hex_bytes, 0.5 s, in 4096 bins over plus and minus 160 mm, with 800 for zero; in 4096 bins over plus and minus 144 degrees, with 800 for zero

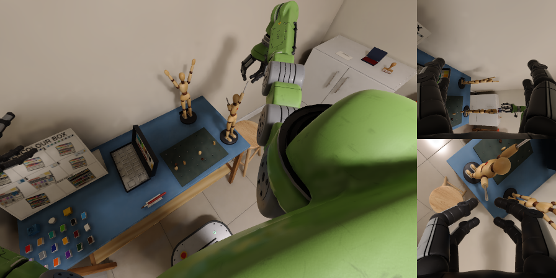R 189 506 670, -33 94 -10, -94 -33 0, 25, tips 18 -20 147, 18 20 147, -18 20 146, -18 -20 146. L -549 395 267, 5 19 98, 31 -94 17, 126, tips 19 74 147, 18 -74 146, -18 -74 147, -18 74 147. Base. Head -33 57. Camera 1642, 0 84 54, 100 0 0

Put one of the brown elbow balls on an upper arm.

8008008008008008000138005847F3800A897F2800A8F7F28005777F2800800800800800800000800800800800800800800800800800800800800800800800800
